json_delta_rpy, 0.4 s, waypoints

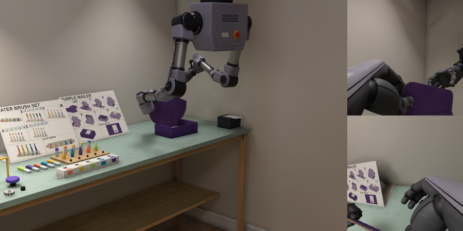R 459 -73 290, -30 73 -62, 95 23 -20, 57, tips 15 11 124, 24 83 125, 5 83 125, -14 84 122, -36 83 110. L 410 103 238, 30 -91 -30, -69 1 -72, 0, tips 21 -46 122, 22 -61 127, 5 -52 124, -11 -50 121, -29 -50 110. Base. Camera -1883 1852 693, 76 -62 -19, -63 -78 0

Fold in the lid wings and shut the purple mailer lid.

{"right": {"position": {"x": 23.6, "y": 9.8, "z": -28.5}, "rotation": {"roll": -1.5, "pitch": 5.1, "yaw": -0.8}, "grip": 0.59, "thumb": {"thumb_x": 0.0, "thumb_y": 0.5, "thumb_z": 0.0}, "index": {"index_x": 0.0, "index_y": -0.4, "index_z": 0.5}, "middle": {"middle_x": 0.0, "middle_y": -1.1, "middle_z": 0.0}, "ring": {"ring_x": -0.1, "ring_y": -1.1, "ring_z": 0.0}, "little": {"little_x": 0.3, "little_y": 0.2, "little_z": 0.0}}, "left": {"position": {"x": 1.1, "y": 0.4, "z": -23.5}, "rotation": {"roll": 4.0, "pitch": -17.3, "yaw": -1.5}, "thumb": {"thumb_x": -2.9, "thumb_y": -11.2, "thumb_z": -5.5}, "index": {"index_x": -1.9, "index_y": 18.4, "index_z": -6.8}, "middle": {"middle_x": 0.0, "middle_y": 2.3, "middle_z": -1.1}, "ring": {"ring_x": -0.2, "ring_y": 0.2, "ring_z": -0.1}, "little": {"little_x": 0.4, "little_y": 0.0, "little_z": 0.0}}, "base": {"forward": -0.2, "left": 0.1, "turn_left": 0.0}}
